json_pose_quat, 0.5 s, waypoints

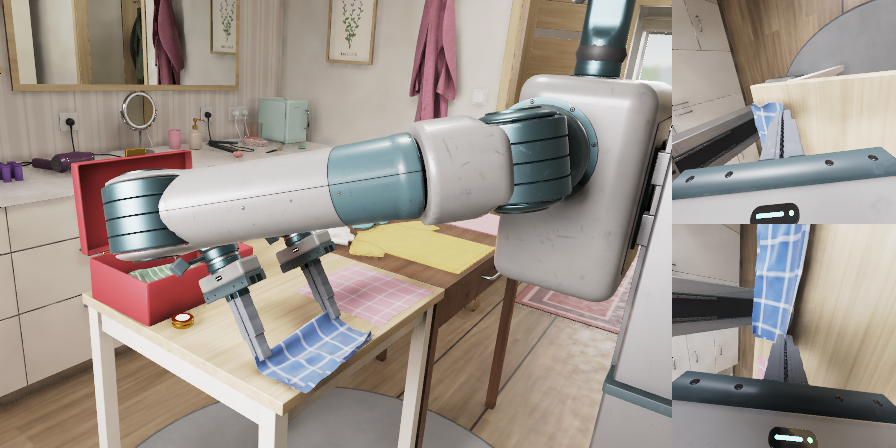R 456 42 29, -57 0 -82, 82 0 -57, 2. L 457 252 28, -56 0 -83, 83 -1 -56, 2. Base. Camera -112 859 534, 55 -78 -30, -80 -59 7
{"right": {"position": [0.456, 0.042, 0.029], "rotation": [0.211, -0.676, -0.673, 0.212], "gripper": 0.002}, "left": {"position": [0.457, 0.252, 0.028], "rotation": [0.209, -0.678, -0.673, 0.208], "gripper": 0.002}, "base": [0.000, 0.000, 0.000]}

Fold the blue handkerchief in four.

{"right": {"position": [0.511, 0.042, 0.022], "rotation": [0.213, -0.675, -0.673, 0.214], "gripper": 0.000}, "left": {"position": [0.512, 0.252, 0.021], "rotation": [0.212, -0.677, -0.672, 0.211], "gripper": 0.004}}
